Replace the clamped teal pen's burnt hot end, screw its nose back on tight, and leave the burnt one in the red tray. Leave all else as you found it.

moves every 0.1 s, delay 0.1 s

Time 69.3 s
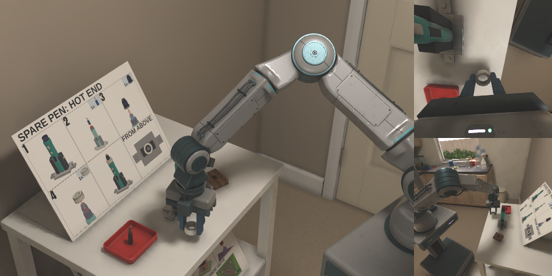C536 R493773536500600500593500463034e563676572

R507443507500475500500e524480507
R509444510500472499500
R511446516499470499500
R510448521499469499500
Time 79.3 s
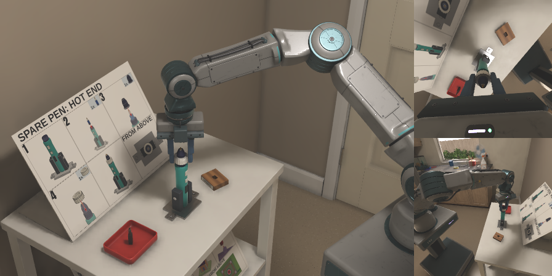C536 R486746565500600500598500483034e572674580

R500500500500562500500
R500499500501562500500e500487487
R500499500501562500500
R500499500500561500500
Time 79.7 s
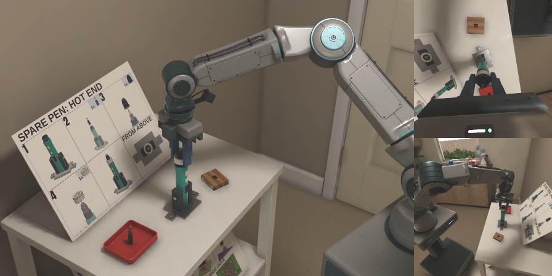C536 R486746565500600500549500413034e572669574

R500499500501561500500
R499499500501562500500e499488484
R499499500500562500500
R499499500501561500500
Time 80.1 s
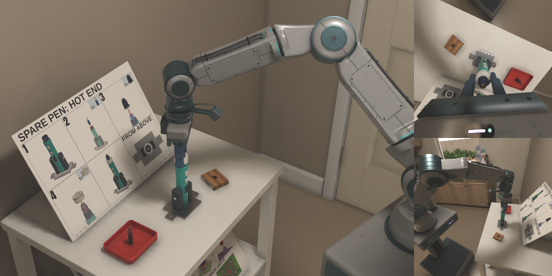C536 R487747565500600499464499407034e571664568

R499499500501561500500
R499499500501562501500e499492485
R499499500501562500500
R499498499500561500500
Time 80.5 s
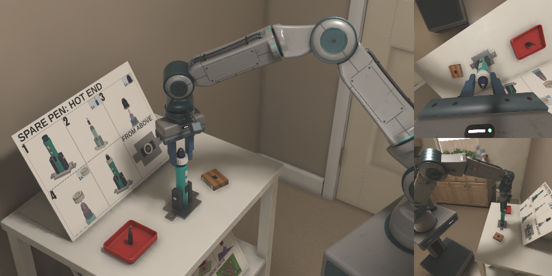C536 R487747565500600500405500469034e570661561

R499498499500561501500
R499498499500562500500
R499498499500562500500
R499498499500557501500e498495487
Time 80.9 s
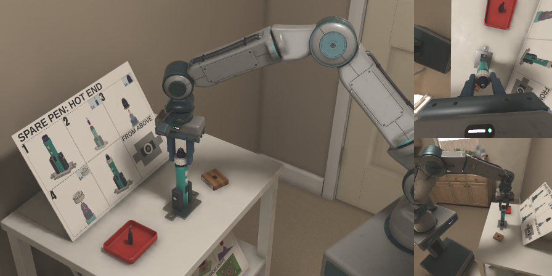C536 R487747565500600500416500554034e568658554

R499498499500537501500
hold
hold
hold
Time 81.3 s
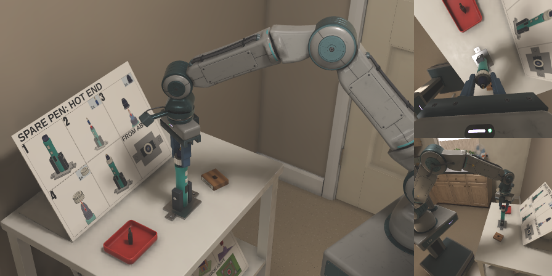C536 R487747565500600499446501584034e568657552

R499498499501500500510
R499498499501500500509
hold
hold
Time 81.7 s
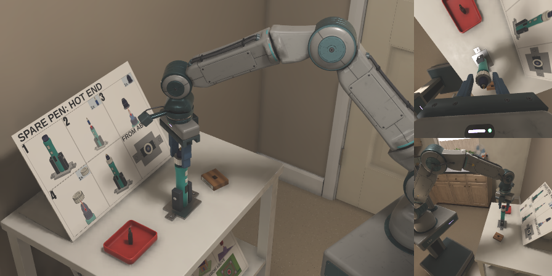C536 R486746565500600500447500585043e568657552

R501500501500486500500
R501500500500463500500
R501501501500446500500
R500500500500439500500e504506518
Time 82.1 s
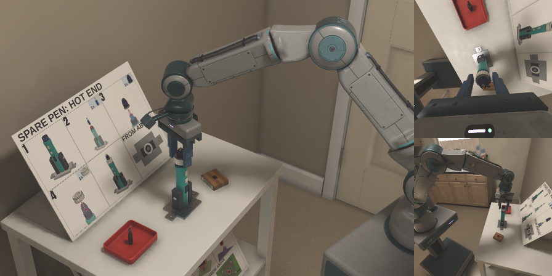C536 R486746565500600500422500562043e569658555

R500500500500438500500
R500500501500438500500
R501500500500439499500
R500500500500439499500e502509518
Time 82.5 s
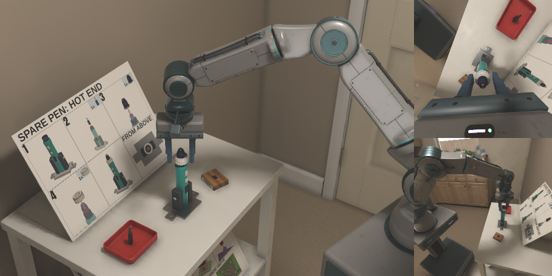C536 R486746565499600500402499479043e570660561

R500500500500439499500
R500501501500439500500
R501501500500438500500
R501500500500438500500e502512518
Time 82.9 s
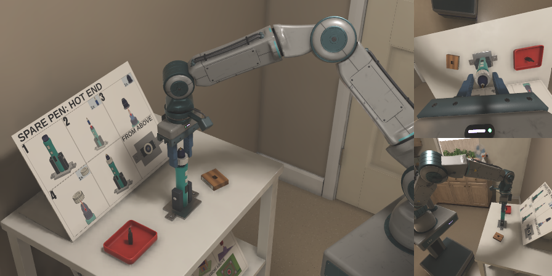C536 R486747565500600500454500411043e571664568

R500500500500439499500
R500500501500439499500
R500500500500438500500
R500500500500438500500e501514516
